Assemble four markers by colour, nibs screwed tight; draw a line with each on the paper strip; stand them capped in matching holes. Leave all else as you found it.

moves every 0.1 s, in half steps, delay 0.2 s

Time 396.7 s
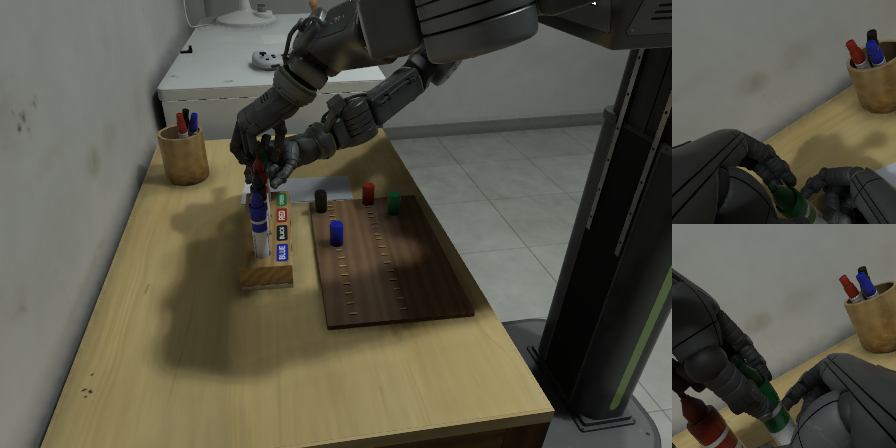C532 R469593428468534412406500534019t513517604i513562605m505537562r492534556l482533550e551567517 L469583429496599514597501526025t513480604i520442605m505441605r492466556l482467550e530518365

R505500512e513506502
R504500509e514508498
hold
hold
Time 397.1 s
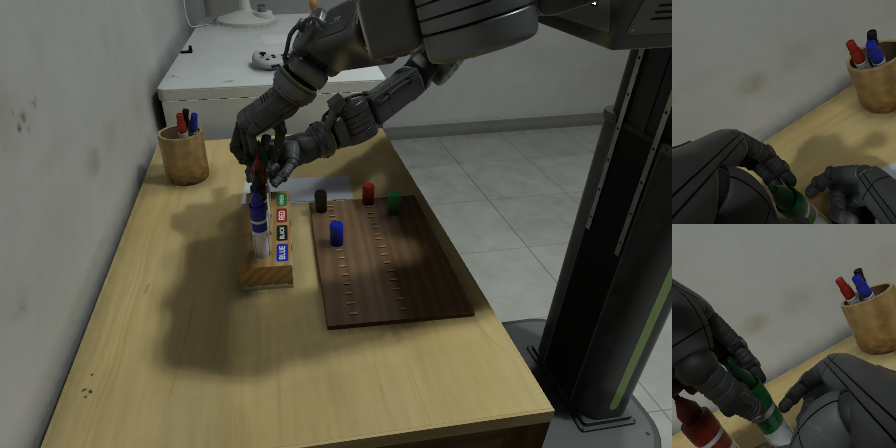C532 R469594430468534412406500534019t513517604i513562605m505537562r492534556l482533550e552567517 L469583429496599514597501526025t513480604i520442605m505441605r492466556l482467550e530518365

R502498501
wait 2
R503498499t500505500i500497500
R502498496
R503498495i500496500
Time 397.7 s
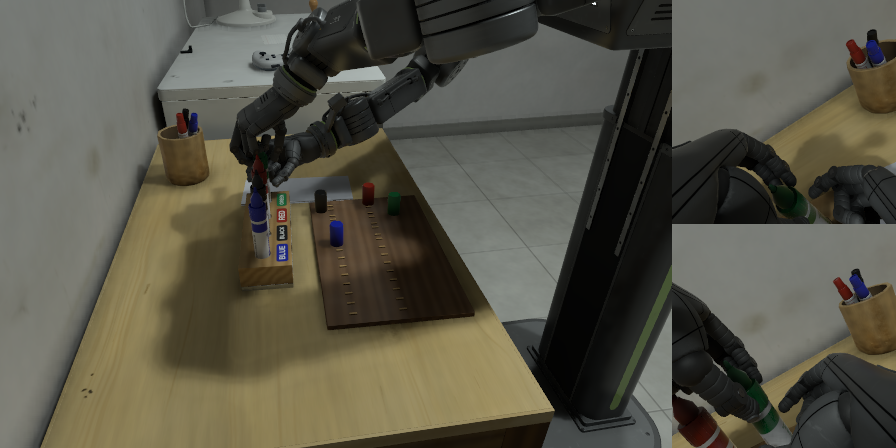C532 R469594431468534412406500534019t513517604i513562605m505537562r492534556l482533550e553568517 L469583429496599514597501526025t513480604i520442605m505441605r492466556l482467550e530518365

R503496495t500504500i500496500
Rt500504500
Ri500496500
Rt500504500
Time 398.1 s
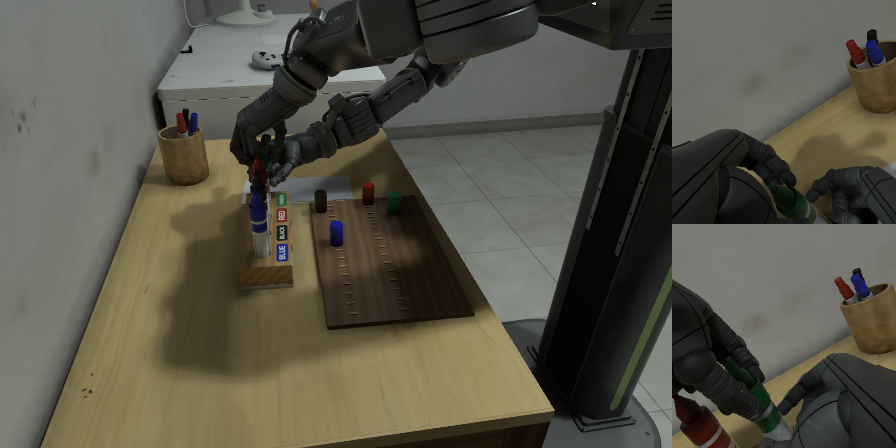C532 R469594430468534412406500534013t513522604i513559605m505537562r492534556l482533550e553568517 L469583429496599514597501526025t513480604i520442605m505441605r492466556l482467550e530518365

Rt500502500i500498500
Rt501513496i502488497m500500499r500500499l500500499
Rt503526489i504475490m500500497r500500497l500500498
Rt504535481i506467482l501500498
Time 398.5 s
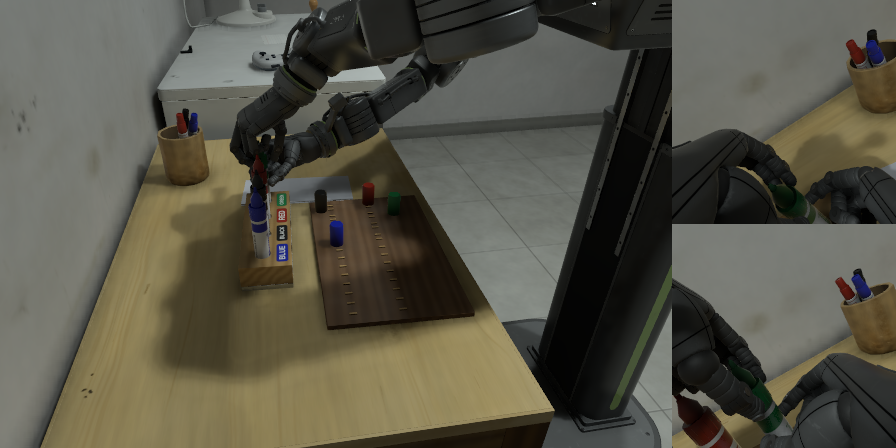C532 R470593430468534412406500534008t513525605i513556605m505537562r492534556l482533550e553568517 L469583429496599514597501526025t513480604i520442605m505441605r492466556l482467550e530518365

Rt504533482m500500497r500500497l501500498
Rt505534482i505466481m500500497l501500498
Rt505533482r500500498l500500498
Rm500500497r500500498l500500498
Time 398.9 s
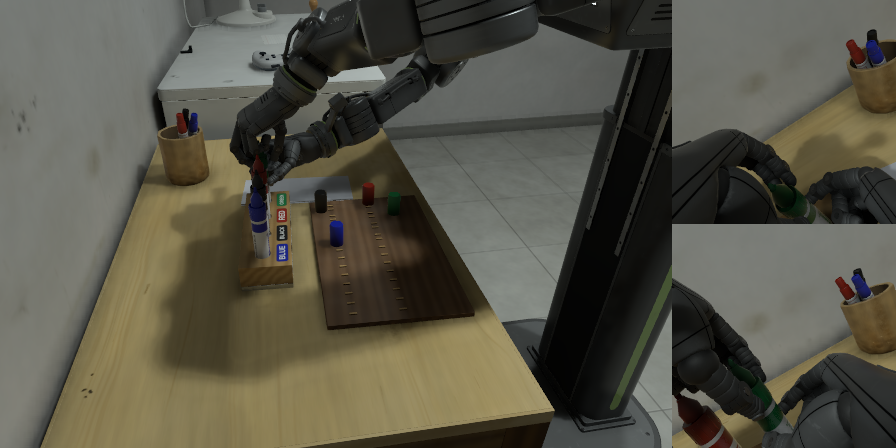C532 R470593430468534412406500534005t513528604i514554605m505537559r492534553l483533548e553568517 L469583429496599514597501526025t513480604i520442605m505441605r492466556l482467550e530518365

hold
Rm500500498r500500498l500500498 Lt500496500i500504500m500505500
Rm500500498r500500498 L503498499500504500500
L502498501498510499500t500496500i500504500m500503500
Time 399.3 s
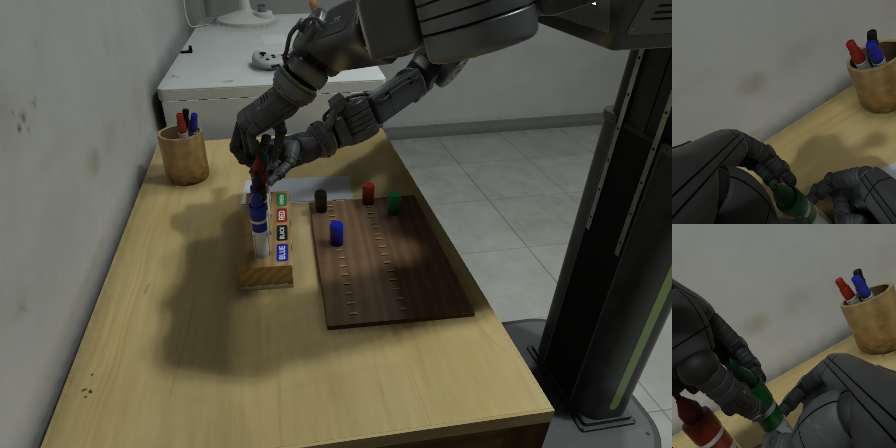C532 R469593430468534412406500534005t513528604i513554605m505537556r492533550l482533546e553568517 L469583429496599514597501526025t513480604i520442605m505441605r492466556l482467550e530518365

L502498501496518498500t499497500i500499500m500499499
Ri507467482m500501499r499501499l500501499 L502500501494542499500t499497500
L502500501488580501500t500496500e504474475
L502498501483612503500t500499500i500501500m500502500
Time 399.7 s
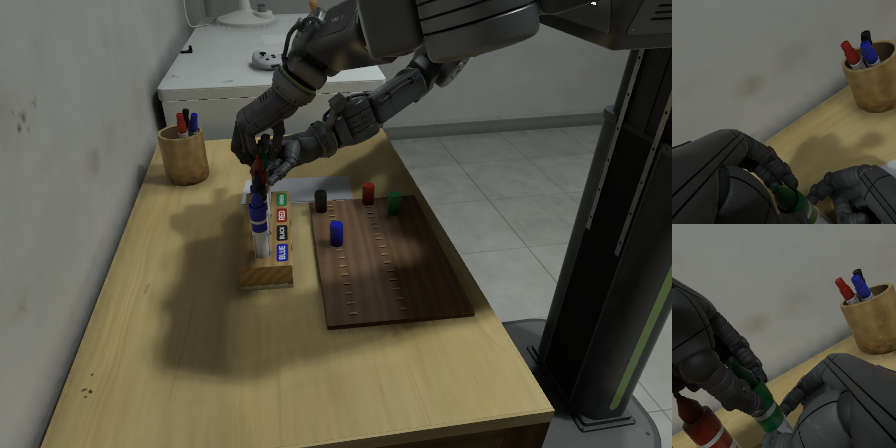C532 R470593430468534412406500534005t512528604i513554605m505537554r492533549l482533544e553568517 L469583429496599513597501522019t513476604i520445605m506444606r492466556l482467550e530517365

L502498501482630504500t500495498i500504499m500505499r500500499l500500499
L502496501483630507500t501490497i499507499m500508498r500500497l500500498
Rr500501499l500501499 L499496502487622512500t501488496i499507498
L497494501490614515500t501488496m500508497l501500498
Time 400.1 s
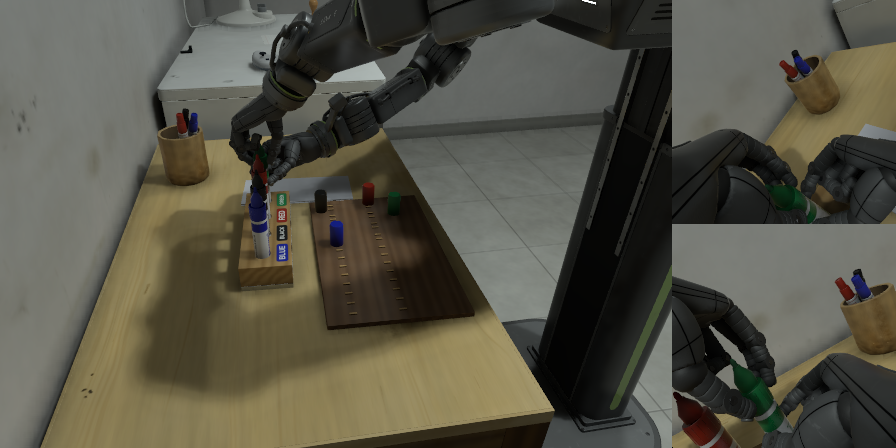C532 R470593430468534412406500534005t512528604i513554605m505538553r491534548l482534543e553568517 L470583429502600504594499466017t513473604i520444605m505443605r492466555l482467550e530512361

L500496500492614516500t501487496r500500498l501499498
L504496500494618517500r500500498
L505496498497626519500r500500498l500500498
R503500499 L505496498501634521500
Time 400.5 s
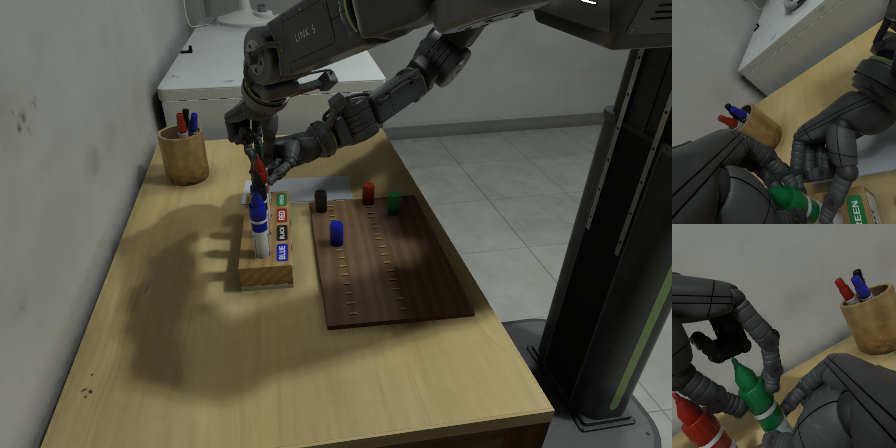C532 R469593430467534412406500535005t513528604i513554605m505538553r491535547l482535543e553568517 L469583429497600497558499418015t513473604i520446605m506445605r492466553l483467547e530512361

L505498498505638521500r499500498l500500498e481532589
L504498497508638520500
L504496500509608514500t500487496r500500498
L506496501505564507500
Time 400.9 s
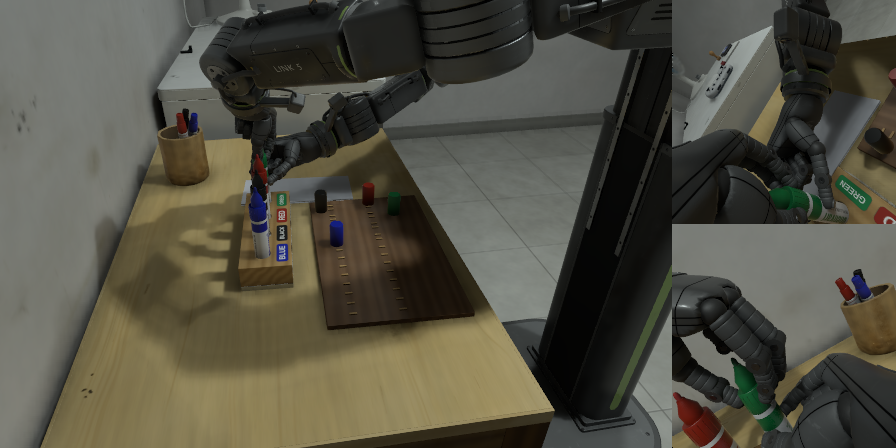C532 R469593430467534412406500534005t513528604i513554605m505538553r491535547l482535543e553568517 L469583428484599503478499402015t514473604i520446605m506445605r492466550l483467545e530522368

hold
hold
hold
L504496500t499488496m499506498r500499499l500499499
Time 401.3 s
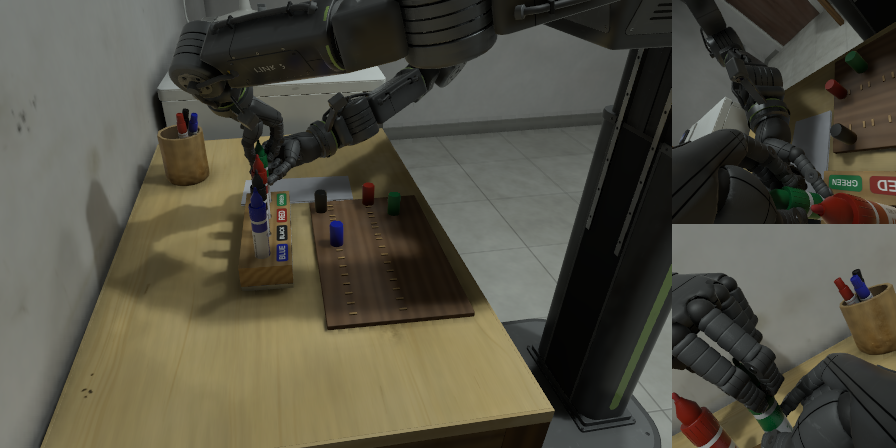C532 R469593430467534412406500534005t513528604i513554605m505538553r491535547l482535543e554568517 L469583429482597515437500422015t514473604i520446605m506445605r492466549l482467544e527522383

L504496500500496500500t499493498i500503500m500504499
L504496502498486499500t500498500i500501500m500501500r500501500l500500501
L504496500497466496500t500501500i500499500m501499500r500501501l500501501
L504496502496428491500t500501500i500498500m500498500
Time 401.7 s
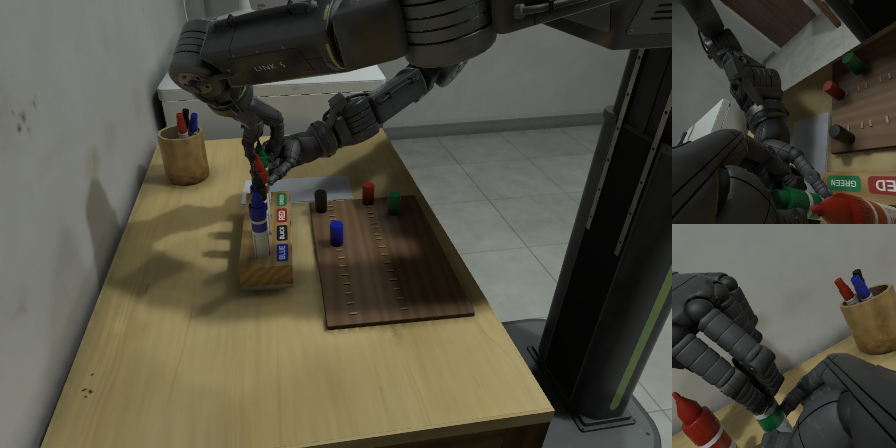C532 R470593430467534412406500534005t513528604i513554605m505538553r491535547l482535543e554568517 L469583429482597515436500423015t514473604i520446605m505445605r492466548l482466543e527522383

L502498501494394486500t500501500i500497500e519492402
L502498501497374483500t500501500i500497500m500497500
L504498502500368482500m500499500
L503496504506372483500i500501500e504442448
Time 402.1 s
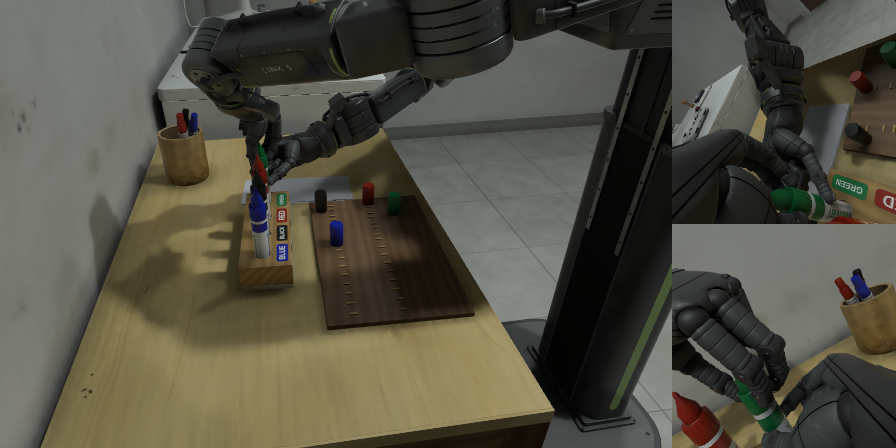C532 R470593430468534412406500534005t513528604i513554605m505538553r491535547l482535543e554568517 L468583429483598505466499406020t513476605i520444605m506443606r492467549l482467544e529522372

L501496503508378484500t500501500
L502496501512386486500e493428492
L503498499514392487500e498464495
L503498499514394489500t500502500i500499500r500500503l500500501e503508495
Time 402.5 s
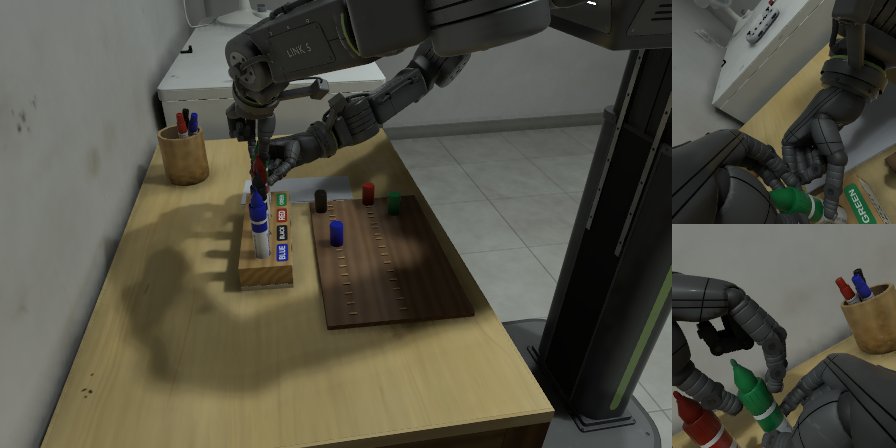C532 R470593430468534412406500534005t513528604i513554605m505538553r491535547l482535543e553568517 L469583429493600496540499408022t513477605i520443605m506442605r492467549l482467544e530513361

L501498498518384491500l500499503
L499496497519372494500t500502500l500500503
L497496496521364499500r500500502
L499496497519370503500l500500501e494538538
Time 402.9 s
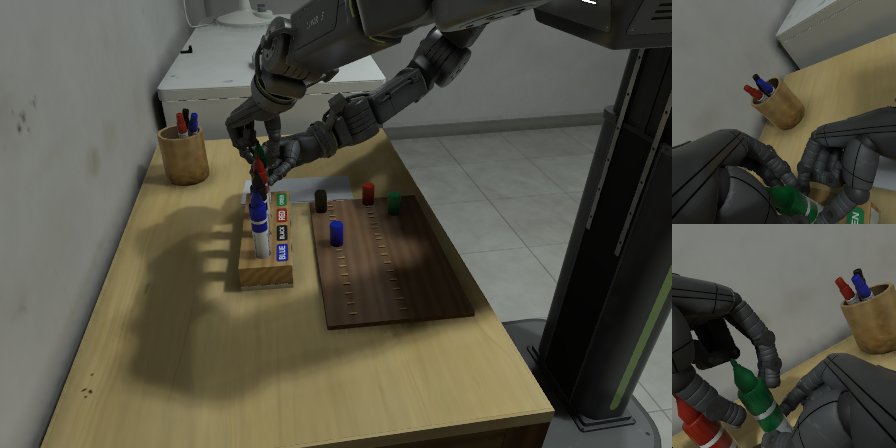C532 R470593430468534412406500534005t513528604i513554605m505538553r491535547l482535543e553568517 L469583429502600501586499449024t513479605i520443605m506442606r492467551l482467545e530511360

L501498498513408505500r500500502l500500501
Li500499501r499499502l501500502
L501498498r499499502
Li500499500l500500501
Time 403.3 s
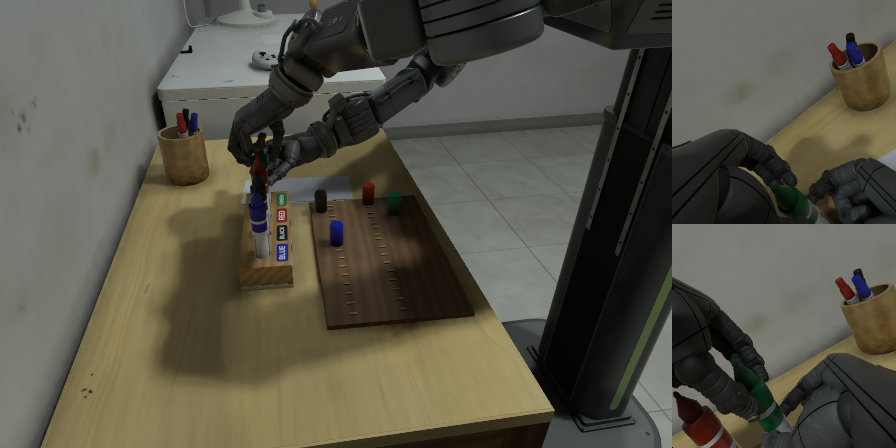C532 R469593430468534412406500534005t513528604i513554605m505538553r491535547l482535543e553568517 L469583429497599513598500519025t513479605i520443605m506442606r492467553l482467548e530518364

Lr500500501l500500501
hold
hold
hold
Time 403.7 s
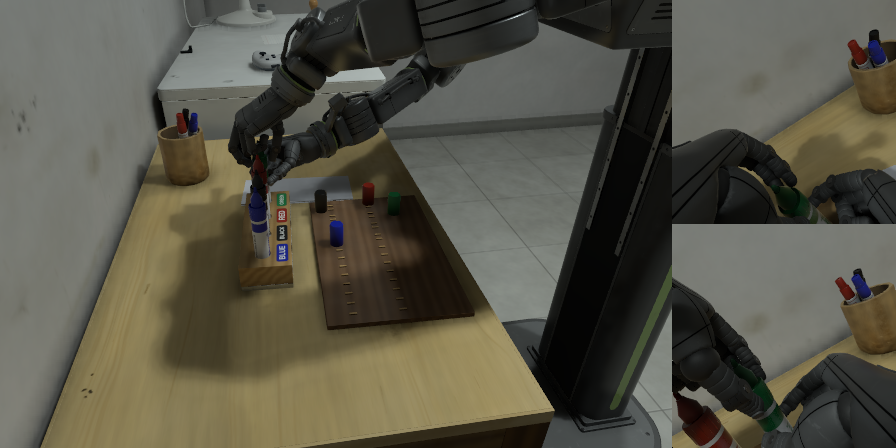C532 R469593430468534412406500534005t513528604i513554605m505538553r491535547l482535543e553568517 L469583429496599514597501526025t513479605i520441605m506442606r492466555l482467550e530518365

L504498497
hold
hold
L501500498
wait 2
Lt500499500m500501500
L503498499500502500500t500494500i500505500m500506500e497492501
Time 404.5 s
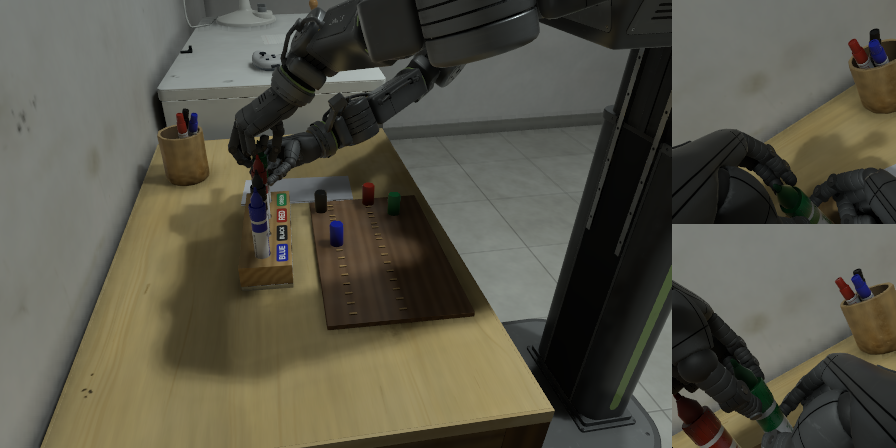C532 R469593430468534412406500534005t513528604i513554605m505538553r491535547l482535543e553568517 L469583428496599513597501526025t513479605i520441605m506442606r492466555l482467550e530518365

L503498499500506500500
L502498501498514499500t499495500i500505500m500506500
L502498501496524498500t499500500i500505500m500501500
L502498501492550498500t500494498i499502499m500503498
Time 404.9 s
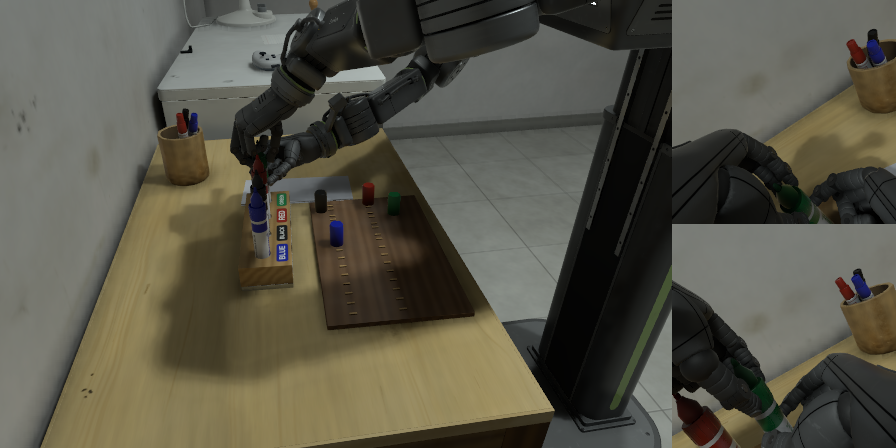C532 R469593430468534412406500534005t513528604i513554605m505538553r491535547l482535543e553568517 L469583428496599513597501524018t513476605i520445605m506446606r492466555l482467550e530517365

L502500501488576501500t501488496i499504498m499505497r500500498l500500499e505478478
L501500503486594502500t502482495i499506498m499507497l500500498
L502498501485600503500t501484495i499508498r500500497l501500498
L501498503488592505500l501500498
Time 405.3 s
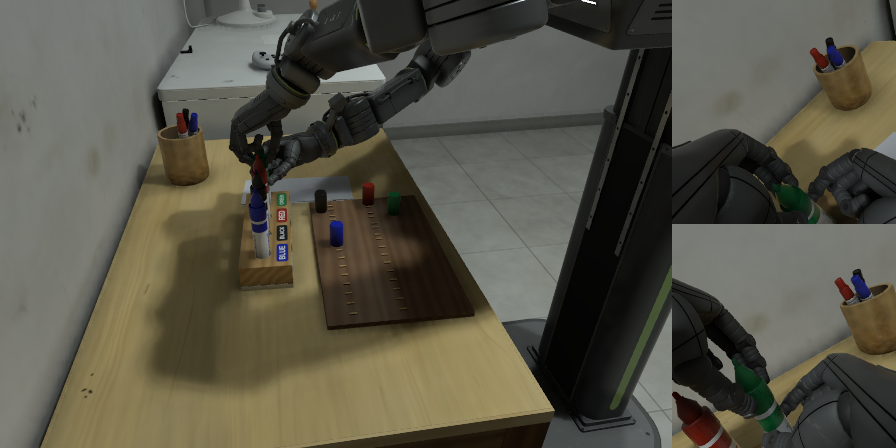C532 R469593430467534412406500534005t513528604i513554605m505538553r491535547l482535543e553568517 L469583429500600509600500493015t513474604i520445605m505447605r492466554l482467549e530515362

L502498501491582504500t501486495m500508497r500500498l501500498
L502498501493572505500r500500498l500500498e495474504
L502498501492570507500
L502496501493568510500m500507497r500500498l500500498
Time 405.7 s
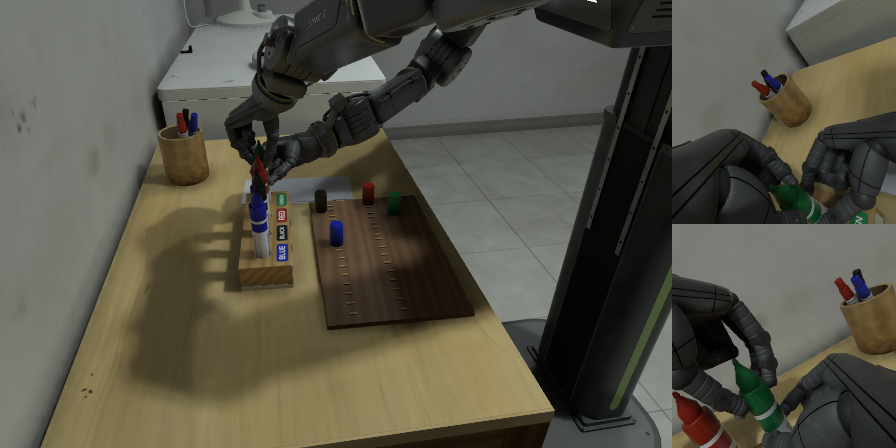C532 R470593430467534412406500534005t513528604i513554605m505538553r491535547l482535543e554568517 L469583429501600501582500443014t513473604i520445605m505448605r492466552l483467547e530510360

L504498502494568508500
L504498500495568509500r500499498l500499498
L506498501495570509500
L506498501497570510500
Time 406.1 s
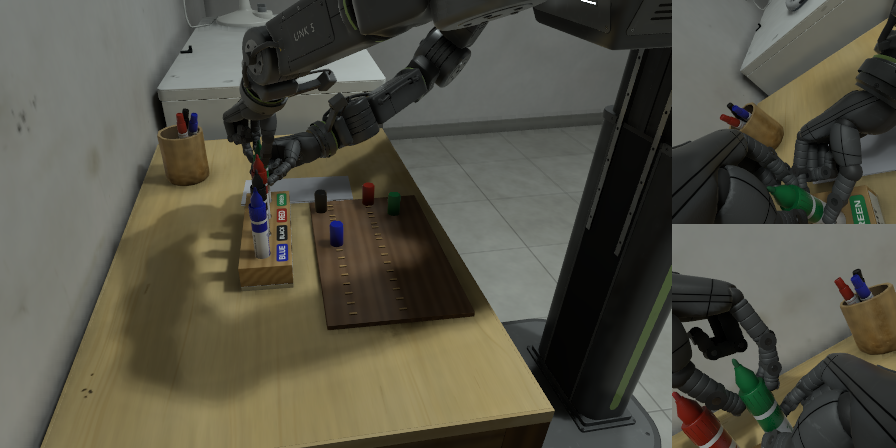C532 R470593430467534412406500534005t513528604i513554605m505538553r491535547l482535543e553568517 L468583429496600497554500416014t514474604i520445605m505448605r492467550l482467545e530510361

L506498501497570510500t498486495i499509497r500499499l500499499
L504498500499570511500
L504498500499570511500t495489496i499507497m500504498r500499499
L505498498501570512500t494491497i499506498e491518540
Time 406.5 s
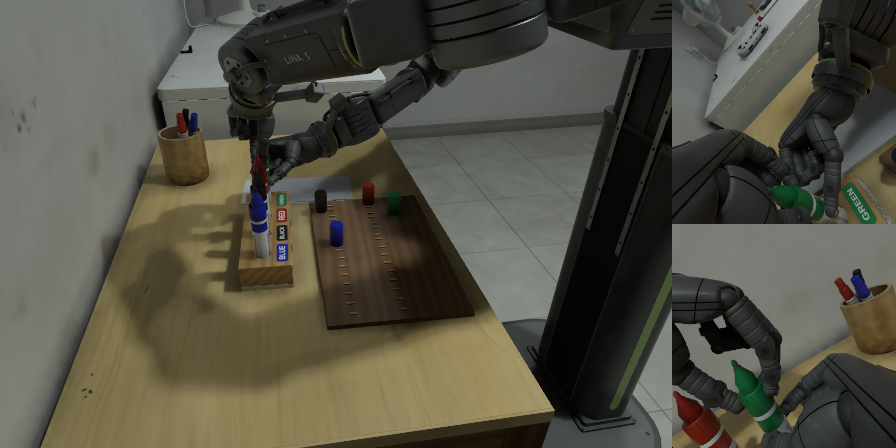C532 R470593430467534412406500535006t513527604i513553605m505538553r491535547l482535543e554568517 L469583429490599498517500401014t516473604i520446605m505449605r492465548l482465543e531518362

Rt503535481r500501500 L505498498501570512500t494489497r500499499
L504498497503570511500t494487496i499507498m501504498
L504498497503570511500m501506498
L504498497503570511500t496486495i499508498
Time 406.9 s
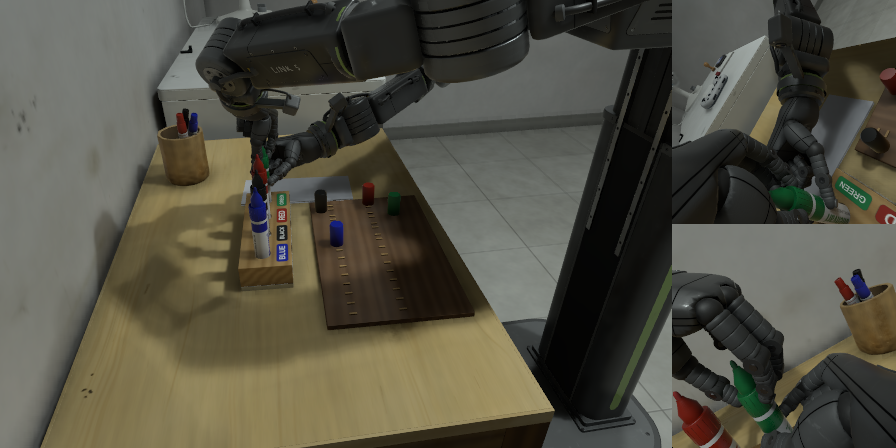C532 R470593430467534412406500535006t513527604i513553604m505538553r492535547l482535543e554568517 L469583429484599504476500403015t514474604i520446605m504448605r492464547l482465543e530522368

L504498497504566509500
L503498499504546506500m500503498
L504498500501524503500t499487496
R502498501 L503498499500494500500
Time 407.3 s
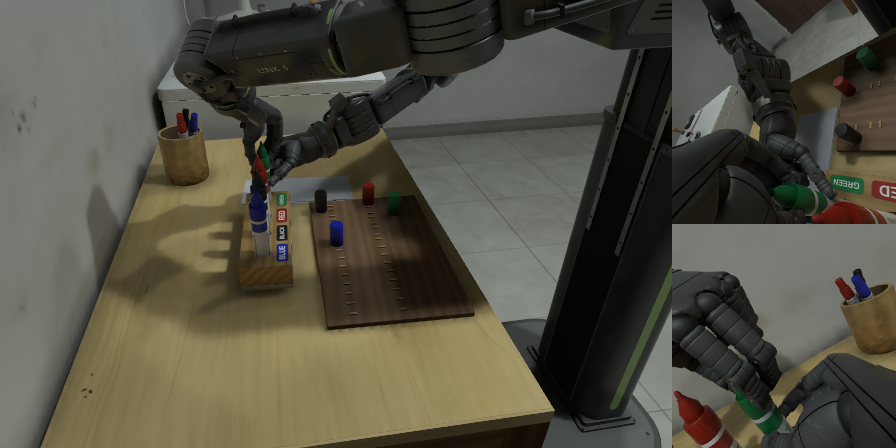C532 R470593430467534412406500535006t513526604i513552604m505538553r492536547l482535543e554568517 L469583429482597514441500419013t512473604i520445605m505451605r492464547l482465543e528523378

Lt502488496i499510497
hold
hold
hold
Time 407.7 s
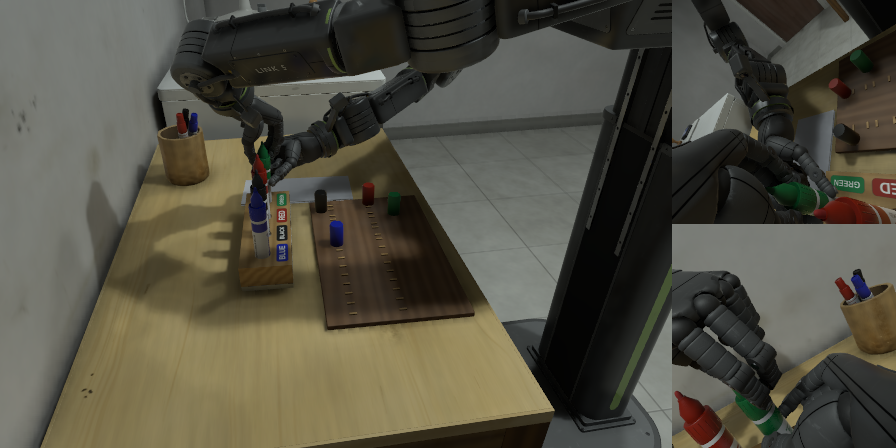C532 R470593430467534412406500535006t512526604i513552604m505538553r492536547l482535543e554568517 L469583429482597514440501420011t510472603i520445605m505451604r492464547l482465543e527523381

L504498500498488499500t502492498i499508498m500501500
L504498500497470496500t501498500i500502500
L503498499496434491500t500501500i500499500m500499500
R501500498 L502498501494398486500t500501500i500499500m500499500e515492413
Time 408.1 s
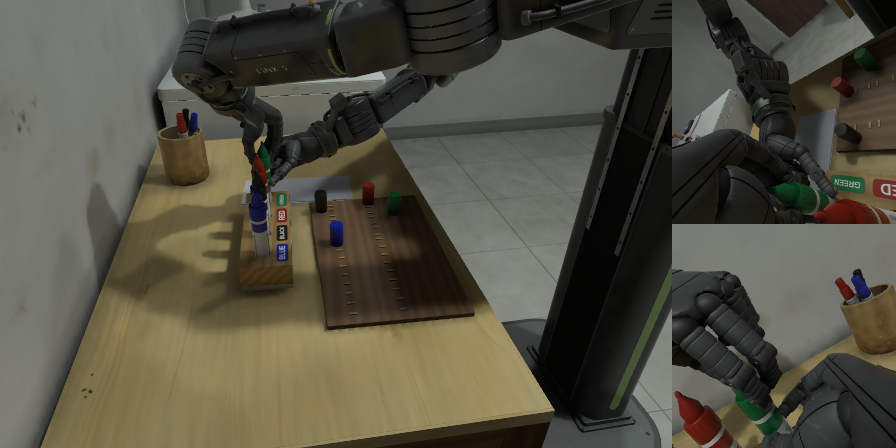C532 R470593430467534412406500534006t512526604i513552604m505538553r492536547l482535543e554568517 L469583429482597513444500417011t510472604i520445605m505451604r492464547l482465543e528523380

L502498501497372480500t500501500i500498500m500498500
L501498503501362480500t501502500i500497500m500498500
Rt505536480i506469483 L503498504507368481500t501503500i500497500m500496500e504444448
L503496504510380485500t501503500i500499500
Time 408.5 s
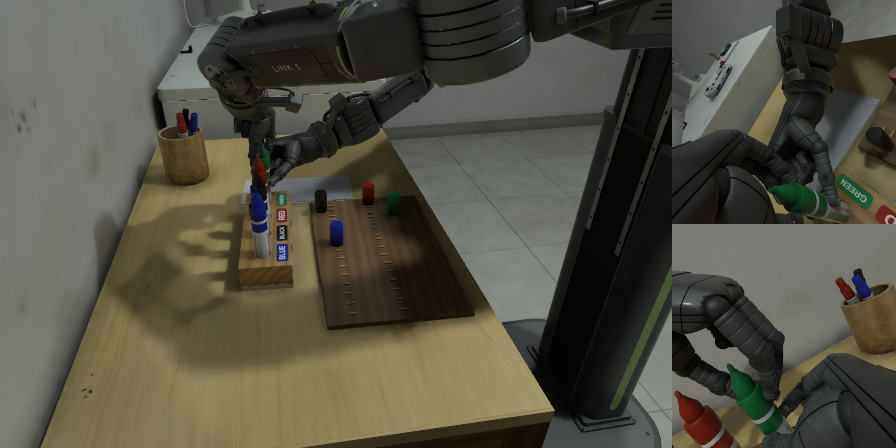C532 R470593430468534412406500534006t512526604i513552604m505538553r492536547l482535543e554568517 L468583428487599499498498400016t509474604i520443605m505449604r492464547l482465543e530522367

L504496502514388487500t501502500i500501500e492442489
L504498502515390488500e504490488
L502498501514392489500t502501499
L498496499512418495500t501500499
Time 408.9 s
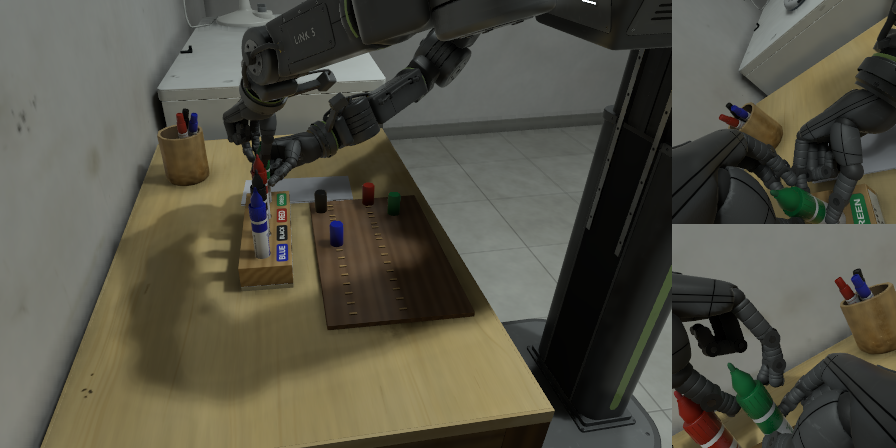C532 R470593430468534412406500534006t512527604i514553605m505538553r492536547l482535543e554568517 L469583429498600497564500423022t510478604i520442605m505446604r492464547l482465543e530512360

hold
Lt500498500
hold
Rt506535481i506468482 L503498499500498500500
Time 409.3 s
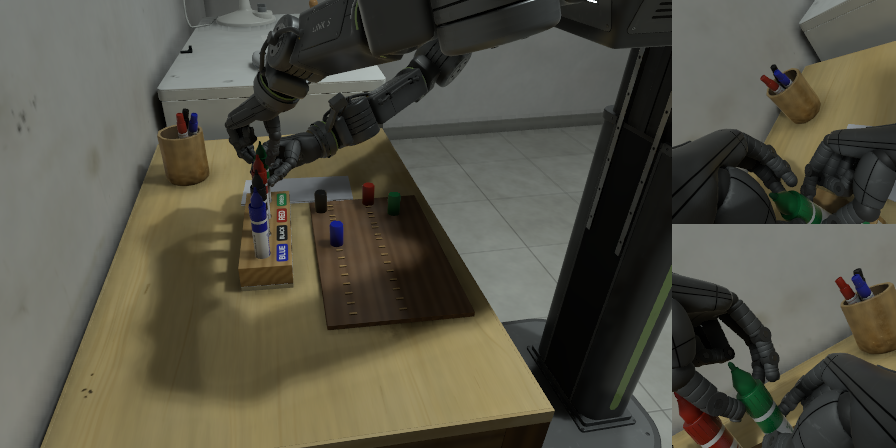C532 R470593430468534412406500534005t512527604i514553605m505538553r492536547l482535543e554568517 L469583429501600504590500456023t510479603i520442605m505446604r492464547l482465543e531515359

R503498499 Lt500497500
hold
hold
L502498501500502500500t503501501i500505500m500503501r500502509l501502507
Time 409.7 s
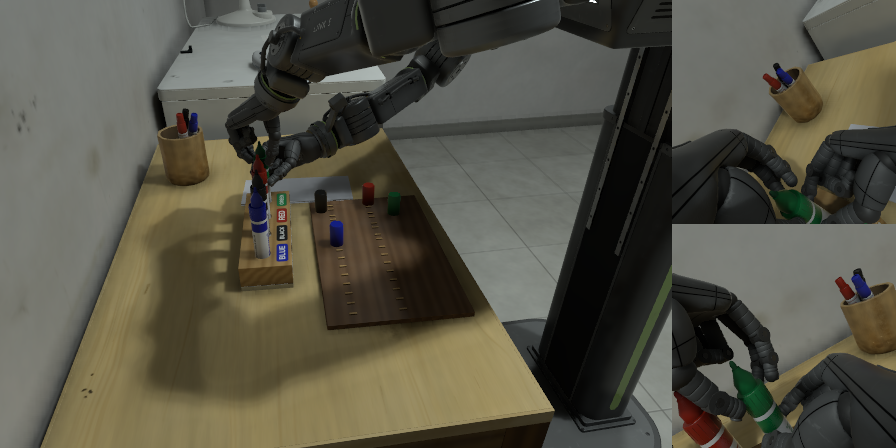C532 R470593430468534412406500534005t513527604i513553605m505538553r492536547l482535543e554568517 L469583429501600504591500458022t510478604i520442605m505446604r492464547l482465543e531515359

L502498501500506500500t503502501
L502498501499514502500i500506500m500504501
L503500499496522503500t501500500i500506500m500505500
L503500499494538504500i500506500m500506500
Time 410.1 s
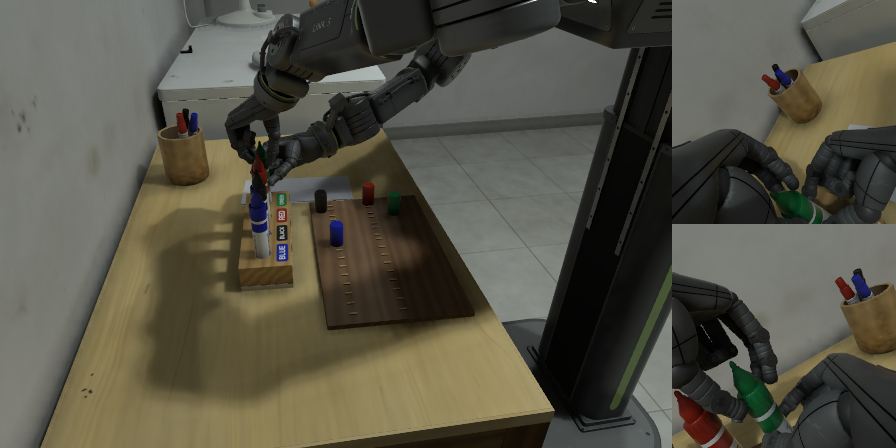C532 R470593430468534412406500534006t513527604i513553605m505538553r492536547l482535543e554568517 L468583429501600504590500456020t512480605i520446605m505448605r492466555l482467549e531515359

L504500500494554504500i499506500m500501500
L504500500493564505500t500495499i499502499m500502499
L504498500494568508500t500489498i499504498m500504498r500500498l500500499
L504500500495570509500t500484496i498507497m499507497l500500498
